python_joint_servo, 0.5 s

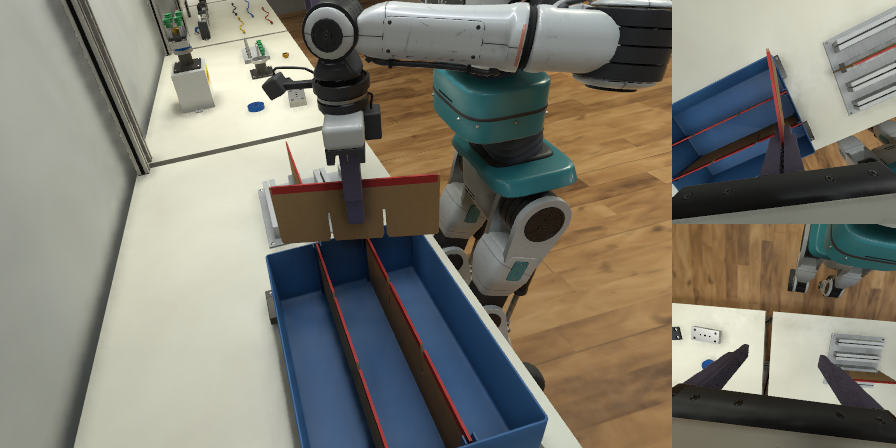R joints -31 138 57 105 132 -91 51, 384 -215 289, 0 0 -100, 0 100 0, 128. L joints 127 69 -117 97 -76 96 12, 435 413 175, 0 -1 -100, -23 -97 1, 2. Torso joints 381. Base. Camera 516 947 559, -7 -80 -59, -98 18 -12
right.servo_j([-0.540, 2.402, 0.990, 1.838, 2.298, -1.597, 0.886])
right.gripper.move(0.128)
left.servo_j([2.217, 1.203, -2.044, 1.685, -1.330, 1.678, 0.215])
left.gripper.move(0.002)
torso.move(0.381)
base.move(0.000, 0.000, 0.000)

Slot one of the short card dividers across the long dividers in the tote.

left.servo_j([2.224, 1.215, -2.092, 1.470, -1.373, 1.693, 0.264])
left.gripper.move(0.000)
